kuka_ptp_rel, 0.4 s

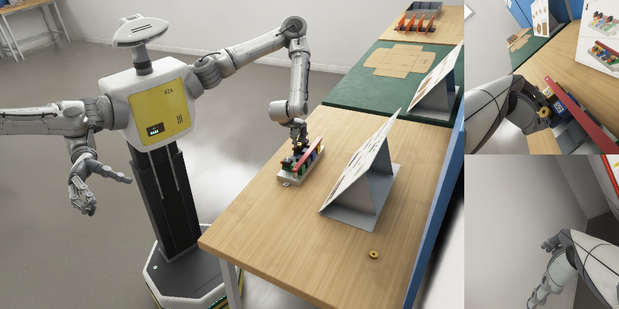R joints -48 114 64 144 -151 70 -11, 528 -324 428, 86 42 -31, 48 -86 17, 104, tips 9 -10 133, 25 112 135, 7 113 135, -11 113 131. L joints 90 91 -120 126 -113 86 -21, 352 483 95, 0 -1 -100, 22 -97 1, 21, tips 16 -32 134, 26 -70 136, 7 -68 135, -11 -44 64. Torso joints 801. Base. Camera 1237 -404 935, -70 43 -57, 59 80 -11

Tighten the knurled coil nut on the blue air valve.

R: PTP_REL {A1 0.10, A2 -0.14, A3 0.09, A4 0.25, A5 0.07, A6 0.19, A7 -0.06}
L: PTP_REL {A1 -3.69, A2 -2.02, A3 2.15, A4 -15.30, A5 26.11, A6 1.35, A7 21.26}
L: GRIP(25.2)
L: SET_thumb({thumb_x -0.3, thumb_y 2.7, thumb_z 0.2})
L: SET_index({index_x 0.1, index_y -3.3, index_z 0.1})
L: SET_middle({middle_x 0.0, middle_y -4.4, middle_z 1.1})
